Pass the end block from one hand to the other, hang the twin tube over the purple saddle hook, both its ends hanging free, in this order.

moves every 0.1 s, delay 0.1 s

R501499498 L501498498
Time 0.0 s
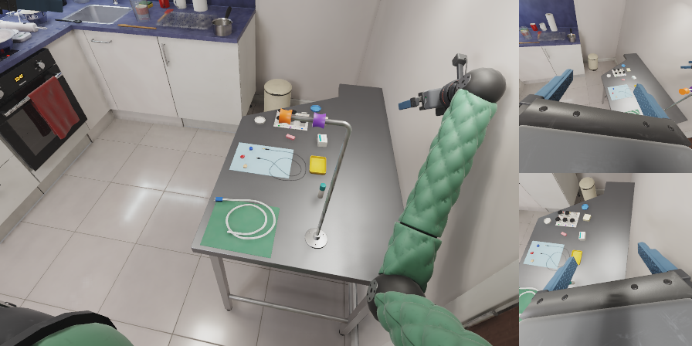C548 R617622426498567574599490512110e571661295 L399542389543536583586513450110e337629292

R495502492499498499500 L503499499498500500500
R486508481499496498500 L505501501494501499500
R477514471498494497500 L507503502491502498500
R471518464497493496460e490520473 L509505503489503498460
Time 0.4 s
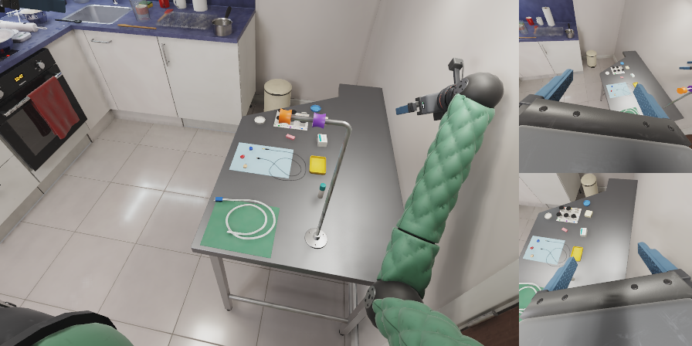C548 R613625421496568573598489515110e570663293 L400543390544540580585509449110e336627292

R468519460496492495460e492521469 L510506504487503498460
R467522458496491495460e491521466 L511506504486503498460
R467522459496491495460e490520466 L511506503486503498474
R466523457496490495472e490520464 L512506502486503497500
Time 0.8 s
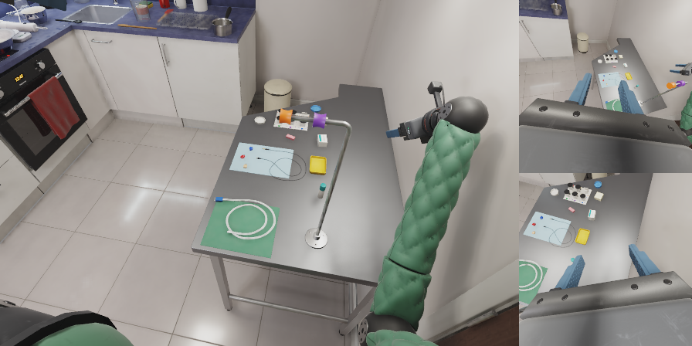C548 R600634405493572569595483527070e566672279 L404546393548553570583497445044e332619295

R466523457496490495500e491519463 L512505501485503497500
R467523457496490495500e492517462 L512505500485503497500
R466523457496490495500e493516461 L512506500485503497500
R466523457496490495500e494514460 L512506499486502496500
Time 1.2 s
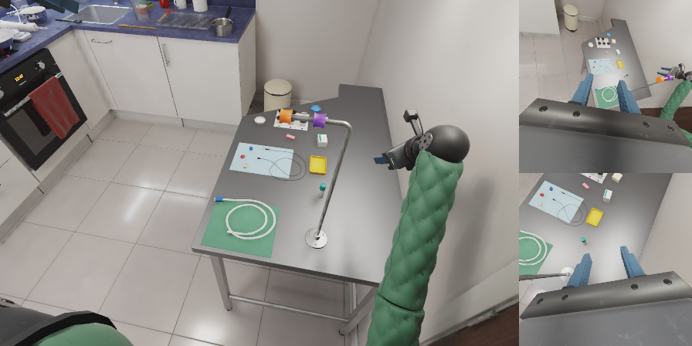C548 R586643388490576564588477541053e562681262 L408549394554564555580481444044e328609298

R466524458497489495500e494513459 L512505499486502497500
R465524458497489495500e494512458 L512505498485502497500
R466524459497489495500e496510458 L512505497485502496500
R466525459497489495500e497509457 L513506497485502496500
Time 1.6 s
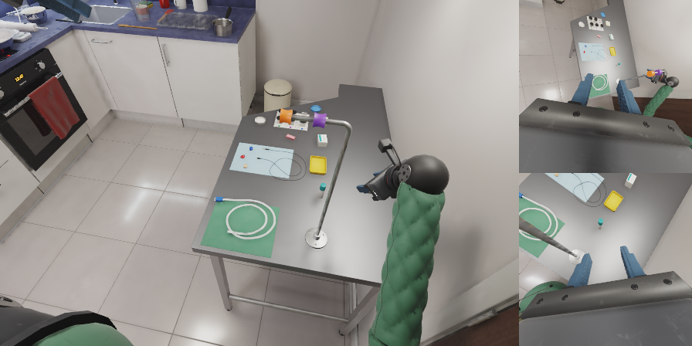C548 R571653372487580559579473554053e560686244 L413552394558571539578466447044e325600301

R467525460498488496500e498507457 L513506496486501496500
R467525460498488496500e498506457 L513506496486501496500
R465526460498488496500e500504456 L513507495486501496500
R464526462499488495500e501502457 L514508495486501496500
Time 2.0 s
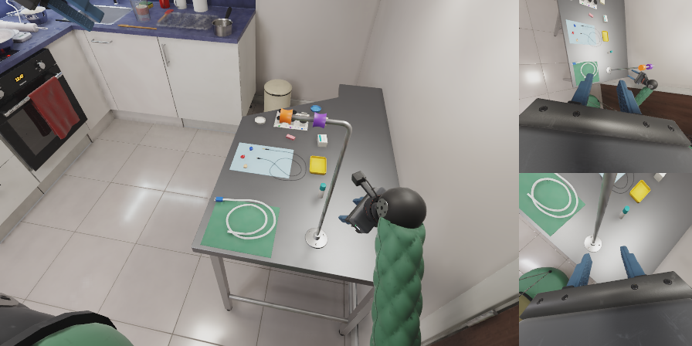C548 R557664356484583554567469567053e559690224 L418556394563574522574451454044e324593303

R465527464500487495500e503500459 L514509494486500495500
R464528465500486496500e504499461 L514511494486499495500
R462529468501485496500e507498464 L515513494486499495500
R460530473502484496500e508497468 L516514494486499496500
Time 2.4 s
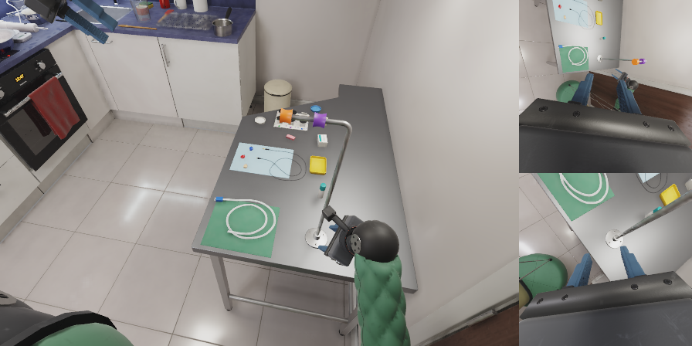C548 R542676341480584550551465579053e561690205 L424560392568573507571438466044e323589304

R460531482504483497500e510497477 L516517493486498496500
R460531491505482498500e511497487 L516519493486497495500
R462528506507482498500e512500504 L516523493486496495500
R464523523509483499500e510502520 L517525493486495496500
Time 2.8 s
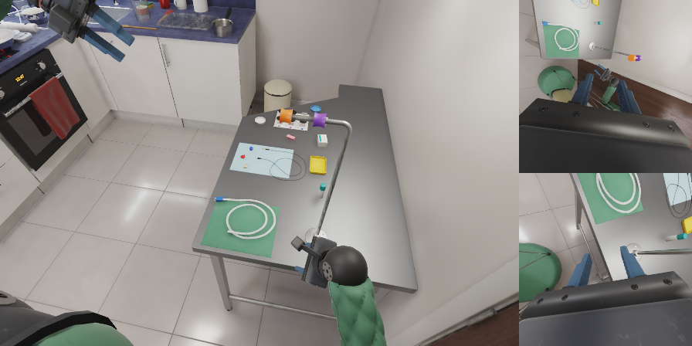C548 R525689336472582549528458586053e565689194 L430568390573568495567428483044e325592306

R470517537509486501500e506504535 L517528492487493497500
R475511547508489502500e502503545 L517530492488492497500
R479505553507491502500e498503553 L517534492488491498500
R483500555506494502500e494501555 L515533492489491499500
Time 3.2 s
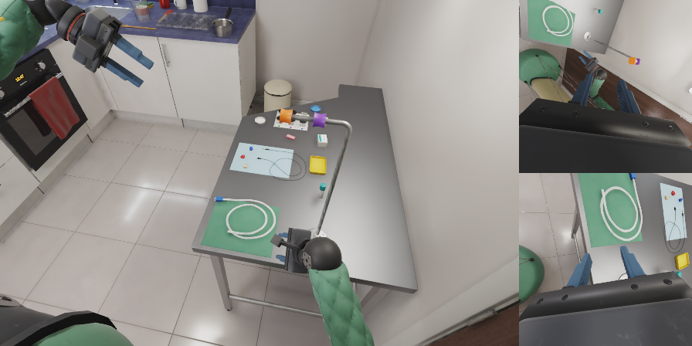C548 R512697352462576552512448585053e568690204 L437581388577563490564423503044e326598303

R483498555504496503500e490500556 L514534492490490500500
R483496555e486497558 L513534493490489500500
R481495554500499502500e482495559 L512533494491488501500
R480495553499500502500e478492560 L511533495492487502500
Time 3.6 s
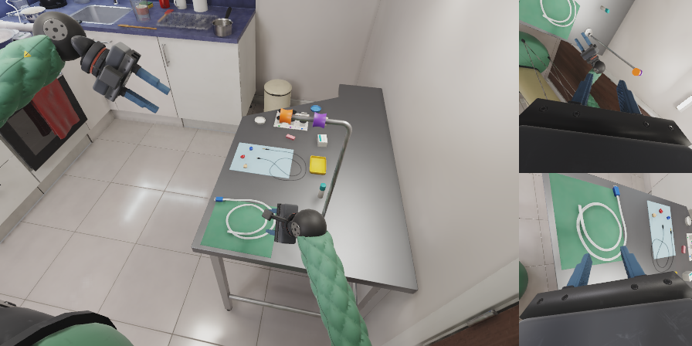C548 R504697374457573553509445583053e565690225 L442596385578562492561425525044e325603298

R477496549496501502500e475489558 L509531495493487503500
R473495547494502501500e471486560 L508530495493487503500
R467494544491502501500e472481563 L506529496493487503500
R462496538488502501500e484477566 L506528496494487503500
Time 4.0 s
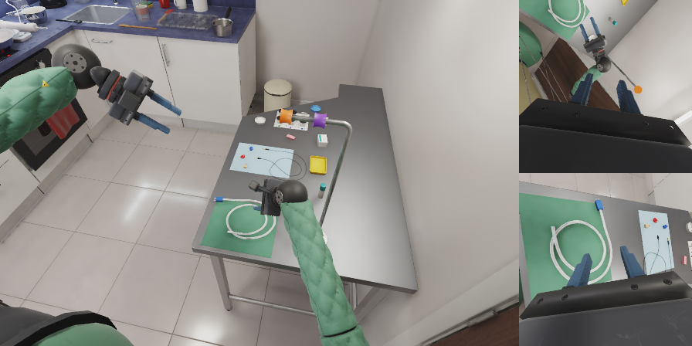C548 R495696392456575550511450586053e556686247 L446608384577564499558430541044e324605292

R457495532485502501500e494472570 L505526497494487504500
R455497524483502501500e493469568 L503525497494487504500
R457502518483501502500e492468561 L502523497495486505500
R461511513484499504500e489469553 L501522496495486505500
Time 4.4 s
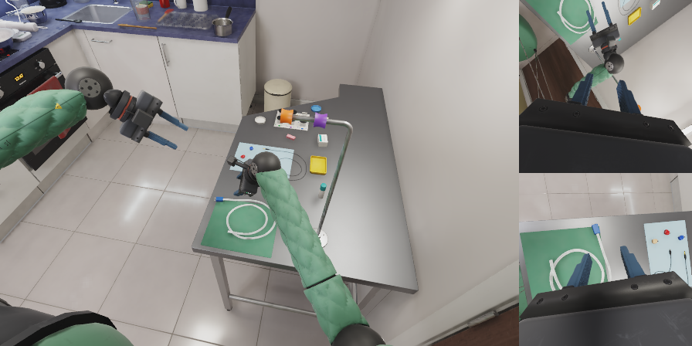C548 R475696407456584532515471595053e552676273 L448621383573568508551439560044e323604289

R470522508485496505500e493471545 L500520497496487504500
R478529505487494506500e490475535 L500518497496488504500
R485531503489493507500e492477531 L500515497497490504500
R489529501491494506500e493478528 L500512498497492503500
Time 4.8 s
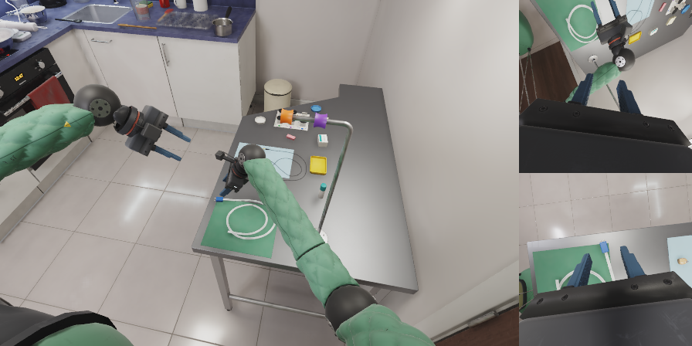C548 R463706411449585512510493599053e549665290 L448630383566573516543446573044e321602287

R494520501494496504500e494482522 L500507498498495502500
R498508500 L501502498
L501499497500499500500
hold
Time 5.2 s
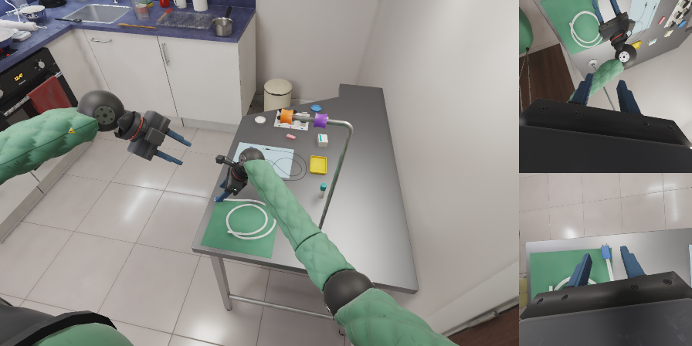C548 R460714411445583503505500600053e548660296 L448633382563575518539449576044e321601286

hold
hold
R501498499
R502497499 L501498498
hold
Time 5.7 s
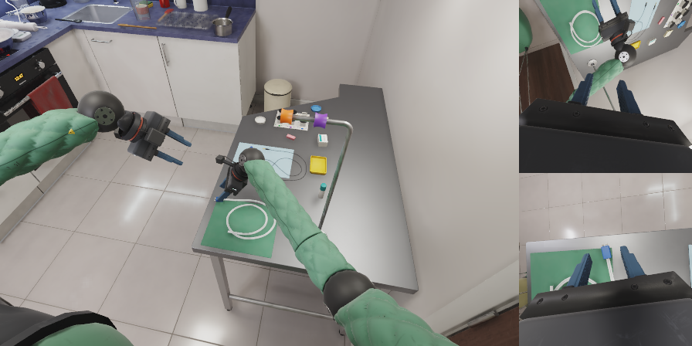C548 R461713412445583503505500600053e548660296 L448633382563575518539449576044e321601286

hold
hold
R500506498500498501488
R499514498500497501500
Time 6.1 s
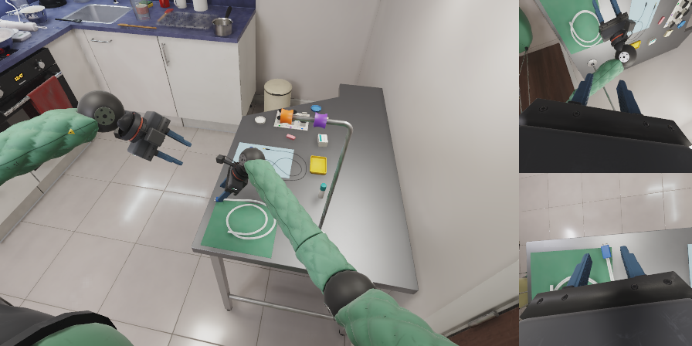C548 R461713412445583503505500600053e548660296 L448633382563575518539449576044e321601286

R500516498
R500513498501498500500
R500511498
R500507499
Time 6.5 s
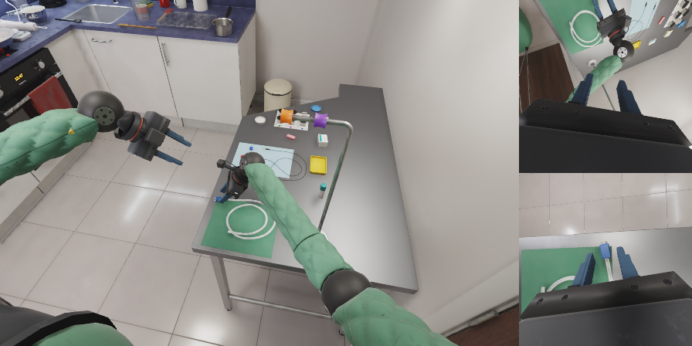C548 R461720411444583501502500600041e547660297 L448633382563575518539449576044e321601286

R501503499
hold
hold
R500498499500500500460
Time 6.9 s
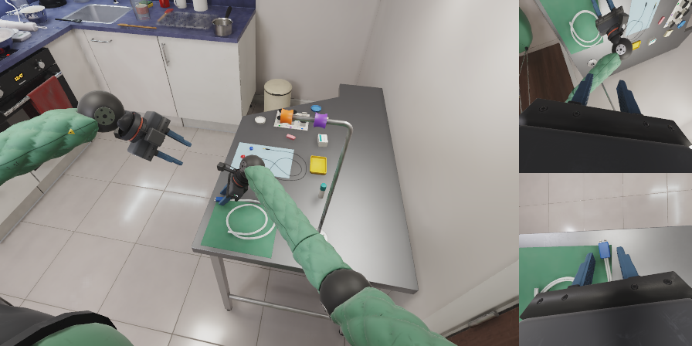C548 R461722411444583501501500600041e546660297 L448633382563575518539449576044e321601286

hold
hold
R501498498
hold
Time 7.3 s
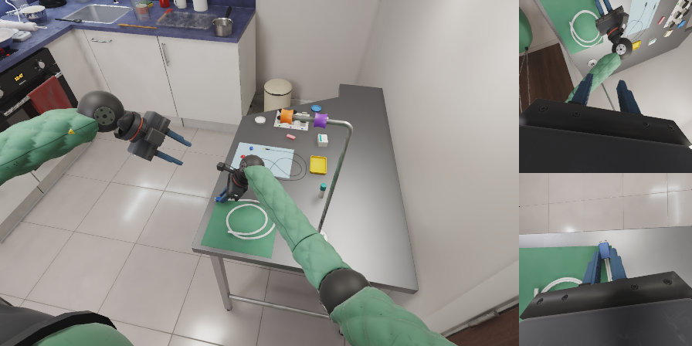C548 R460722411444583501501500600017e546659297 L448633382563575518539449576044e321601286

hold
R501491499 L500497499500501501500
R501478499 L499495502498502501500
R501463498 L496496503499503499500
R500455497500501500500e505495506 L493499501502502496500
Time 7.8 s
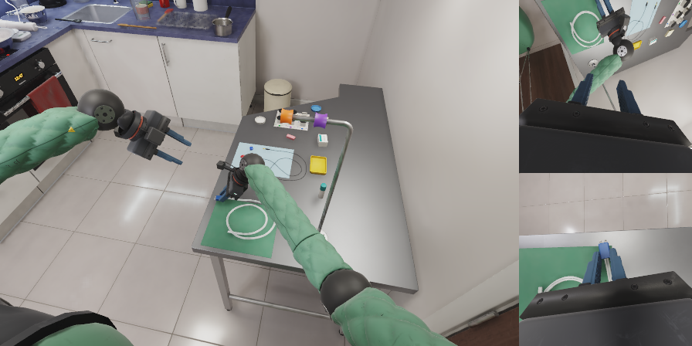C548 R461719411444583501501500600017e547660297 L448633383563576517540450576044e321601288

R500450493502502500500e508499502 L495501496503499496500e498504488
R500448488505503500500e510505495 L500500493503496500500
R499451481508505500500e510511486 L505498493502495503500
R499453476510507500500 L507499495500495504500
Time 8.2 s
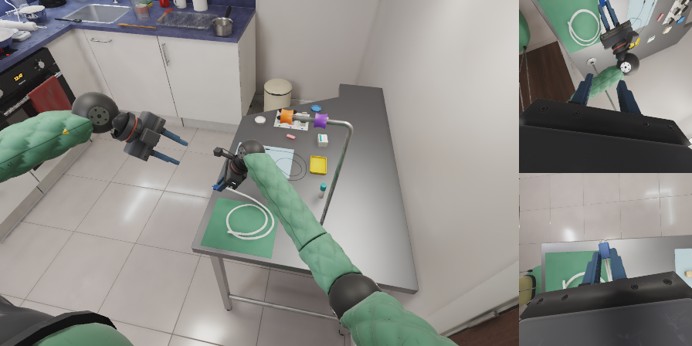C548 R461699409445583506504496600017e552662294 L446633382566573519538446575044e320600283

R499455473511508500500 L505498497500497503500
R499455473512508500500
R498454474512508500500
R498452474512509499500e503510484
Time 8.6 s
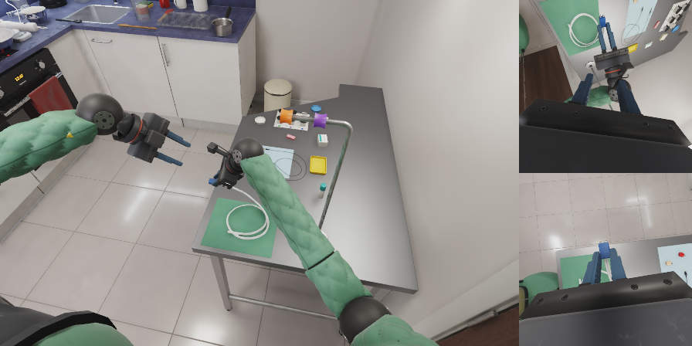C548 R460681399446581524515481597017e557670284 L447633382562575522537447577044e319599286

R499452475513509499500e502507488
R499450477513509499500e499506489
R500452479513508500500e495505491
R500454480512508500500e493503494
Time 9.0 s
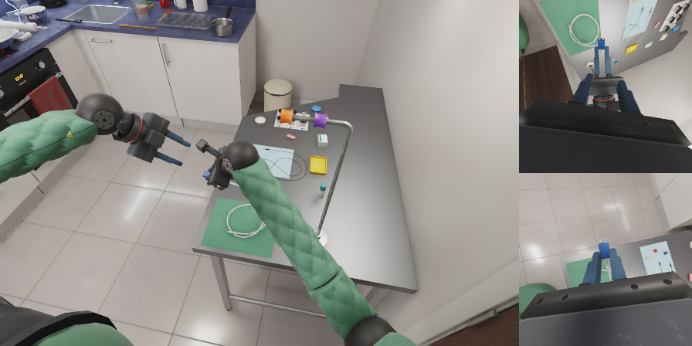C548 R459661390452575545526463589017e559674277 L447633382562575522537447577044e320599286

R500458482511508499500e492502497
R500464486509507499500e492500500
R500476491507504500500
R500488495503502500500
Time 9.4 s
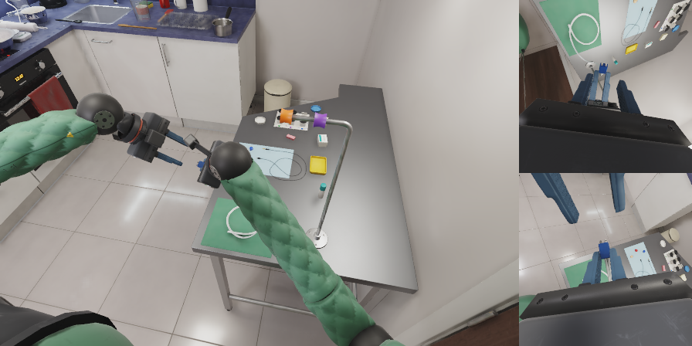C548 R459644383458567561535450579017e557676274 L447633382562575522537447577044e320599286

hold
R501498499
hold
hold
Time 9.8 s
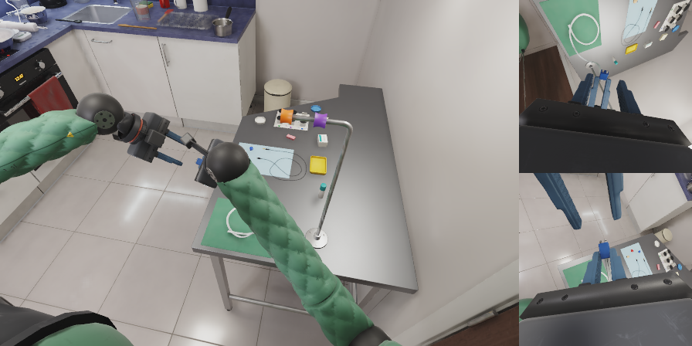C548 R459642382459566564537448577017e556676273 L447633382562575522537447577044e320599286

hold
hold
hold
hold
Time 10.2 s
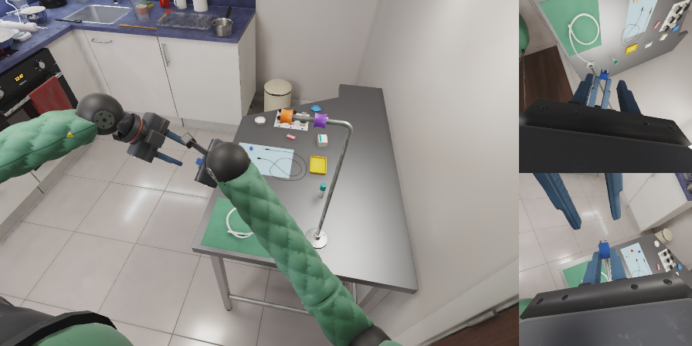C548 R459641382459566564537448577017e556676273 L447633382562575522537447577044e320599286

L508507500499499501500
L516516502
L519519504
L517517504
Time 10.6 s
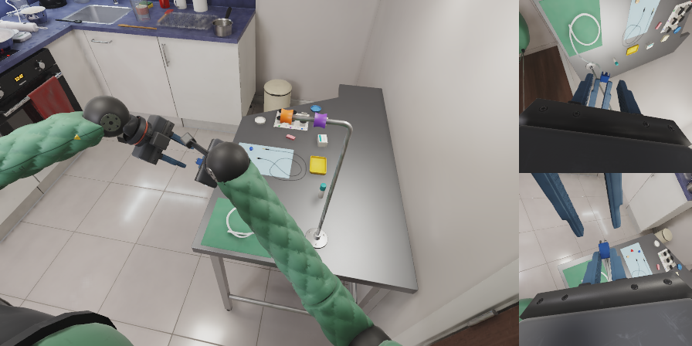C548 R459641382460566564537448577017e556676274 L450637383561576522537448577044e322602289

L513513502
L511511501
hold
hold
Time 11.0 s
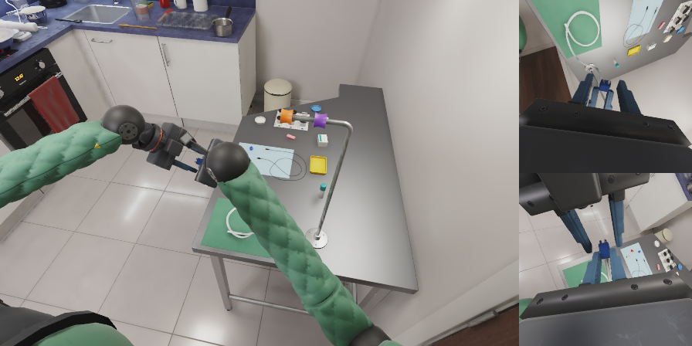C548 R459642382459566564537448577017e556676273 L456643384561576522537448577044e327611291

hold
L501499498500500500460
L501499499500500500460
L501499499500500500464
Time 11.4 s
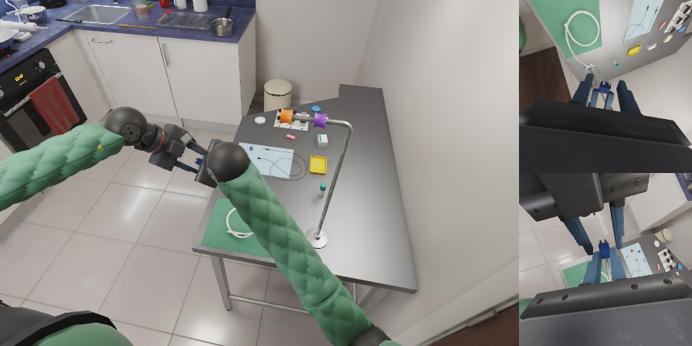C548 R459641382459566564537448577017e556676273 L456644385561576522537448577036e327612291

hold
hold
hold
R501498498501500500533
hold
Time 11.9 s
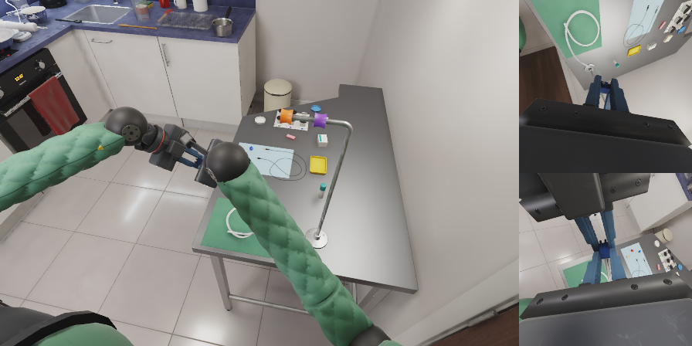C548 R459642382459566563536448577017e556676273 L456644385561576522536448577017e327612291

hold
R501498499
hold
hold
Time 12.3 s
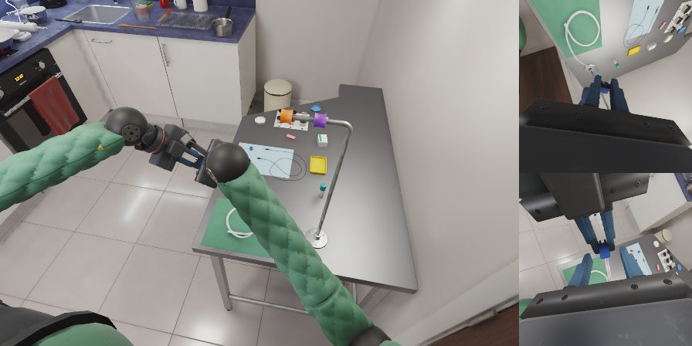C548 R459641382459565564536448577050e556676273 L456644385561576522537448578017e327612291

R504494493
R509485485
R511477474e502500499 L503490498501502501500
R507472464e499501498 L507477499503505503500
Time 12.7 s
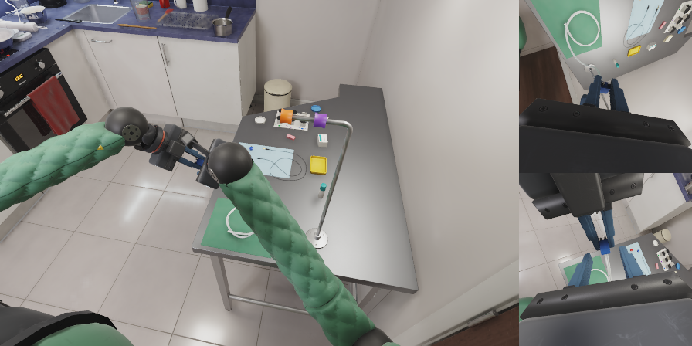C548 R460639379459565564536448577050e557676272 L456644385561576522536448578017e327612291

R501472457e494502496 L512464500504508504500
R495474453e489502495 L517456499505511505500
R491475452e486502495 L521451498506513506500
R491477454e484502496 L523450497507513507500
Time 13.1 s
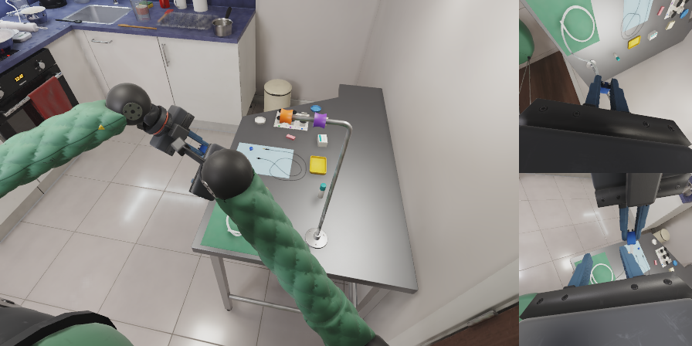C548 R461627361459565564536447577050e556678270 L461629385559579519549447569017e329610300

R491479458e484501497 L526451495507514507500
R493483466e491498503 L530454493507514507500
R496487475e499495509 L534456491507515507500
R499494488e502496509 L536460489507515507500
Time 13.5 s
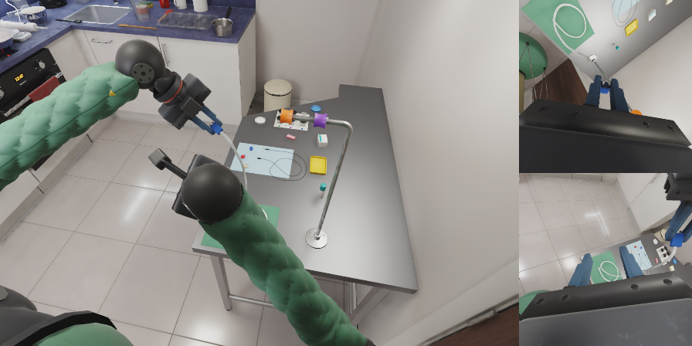C548 R457620346460565564536447577050e551678268 L472610383554583516567446551017e340611317

Re500497506 L540462487508516507500
L542466484508515508500
L545470481508515508500
L546475480507515507500
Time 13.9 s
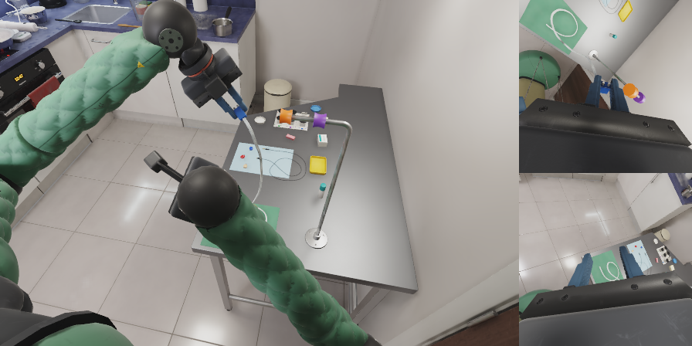C548 R457619344460565564536447577050e552677269 L488596378548587514582450529017e357612337

L548479478507515507500
L549484477507514507500
R501499498 L550488477507514506500e550488534
L548491477506513506500e535467533
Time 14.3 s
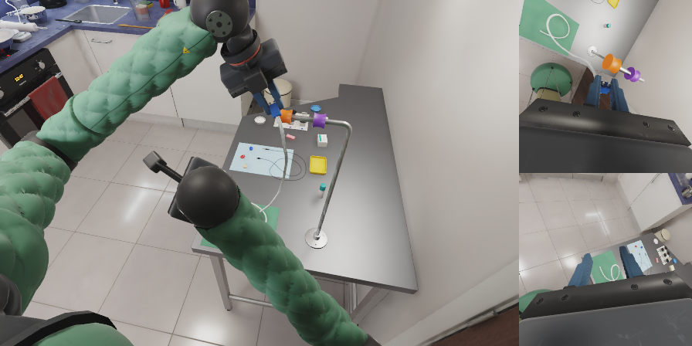C548 R456619344460565564536447577050e551677269 L508588369541590514590458506017e380610355

L543494478505511505500e527462528
L534496482504509504500e525475520
L523497486503506502500
L512498492
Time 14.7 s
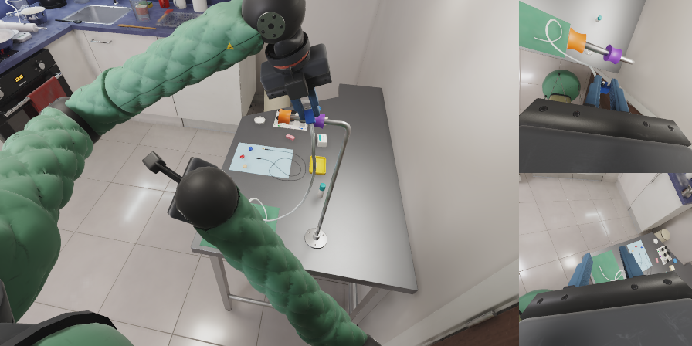C548 R456619344459565564536447577050e551677269 L524587362537592515593464490017e394597367

L504498497500501500500
hold
hold
hold
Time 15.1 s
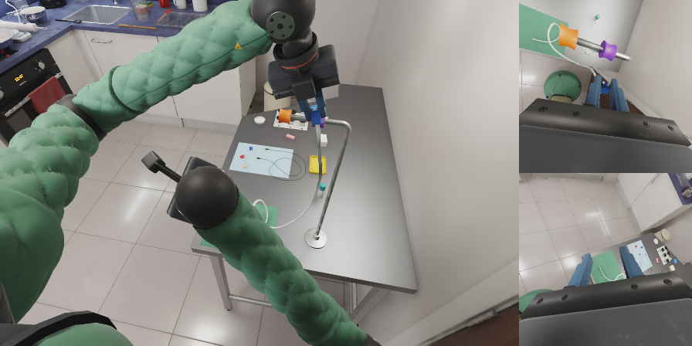C548 R456619344459565564536447577050e551677269 L525586361537592514593465488017e398596369

hold
hold
hold
hold
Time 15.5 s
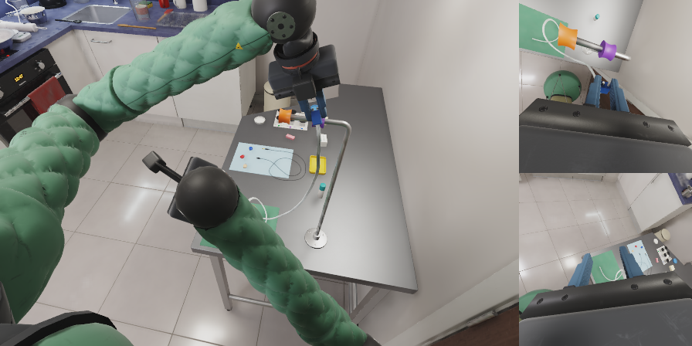C548 R456619344459565564536447577050e551677269 L525586361537592514593465488017e398596369

hold
hold
hold
hold
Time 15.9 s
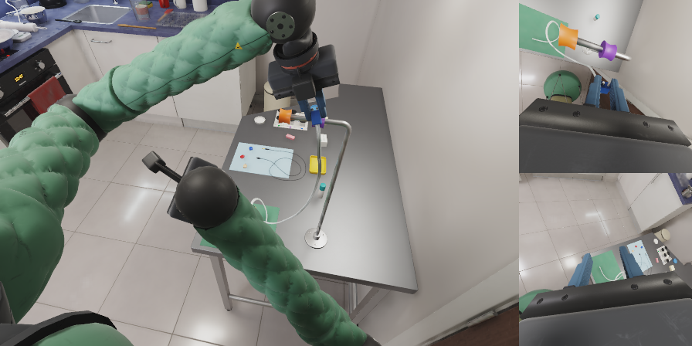C548 R456619344459565564536447577050e551677269 L525586361537592514593465488017e398596369

hold
hold
hold
hold
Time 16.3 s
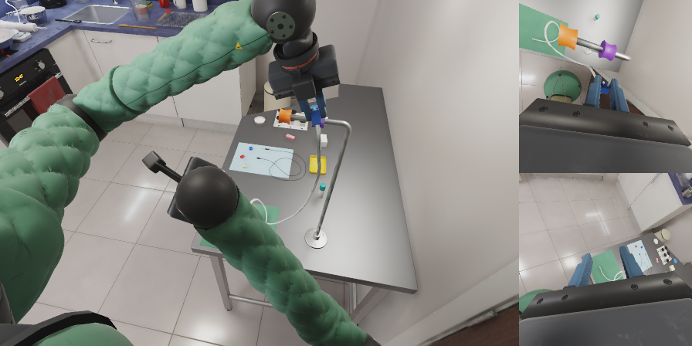C548 R456619344459565564536447577050e551677269 L525586361537592514593465488017e398596369

hold
hold
hold
L502498512
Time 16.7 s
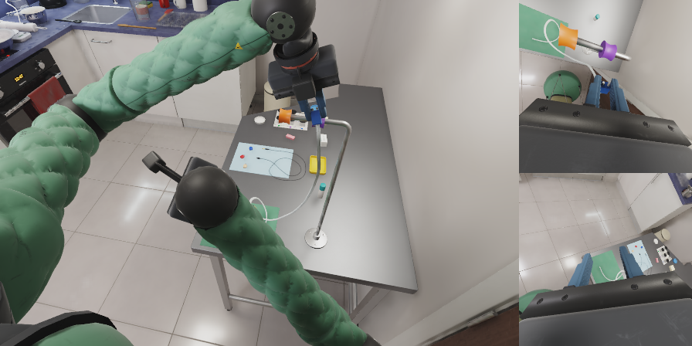C548 R456619344459565564536447577050e551677269 L525586361537592514593465488017e398596369

L504498527501500501500
L506499541
L509500548
L510504552499498500500
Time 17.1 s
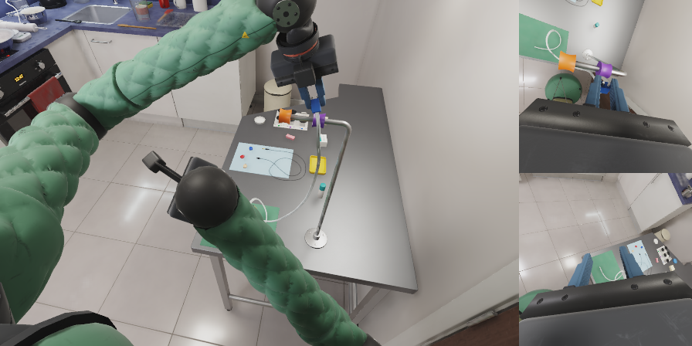C548 R456619344459565564536447577050e551677269 L527587374536592515593466488017e398595369

L510509551498496500500
L509517549496492500500
L507524544495488501500
L505534537493486501500
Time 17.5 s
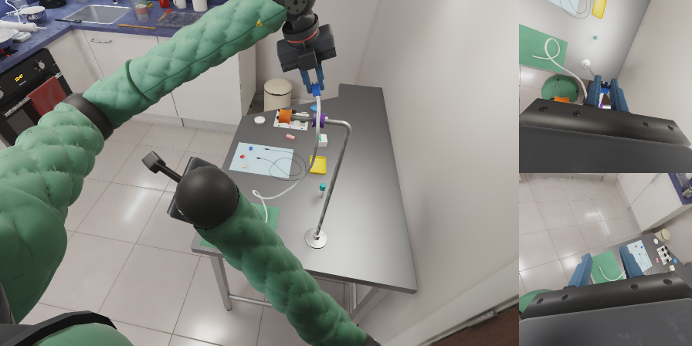C548 R456619344459565564536447577050e551677269 L530592395535593512594466497017e401596370

L503542530493485500500
L501549523493486500500
L499550516493486499500
L498551509494488499500
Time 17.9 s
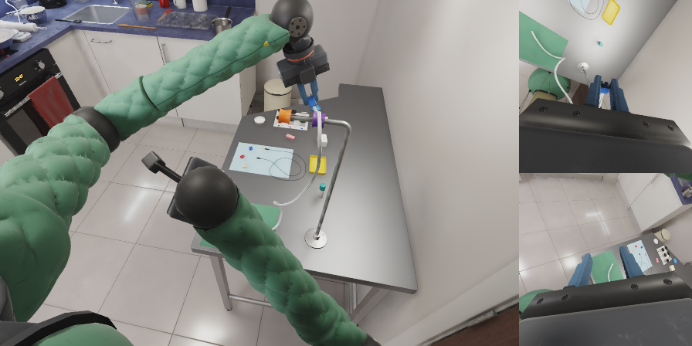C548 R456619343459565564536447577050e550677269 L531610407532594508593467519017e403603368

L498555503495489499500
L498554499496490498500
L497554497495489498500
L496554495495488496500
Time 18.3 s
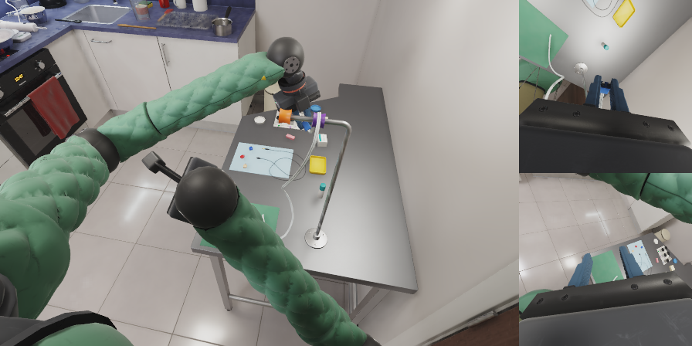C548 R456619344459565564536447577050e551677269 L530633409533594505587467536017e400614362

L496553493495487495500
L495555491495486494500
L495552489495486494500
L494553485495486494500
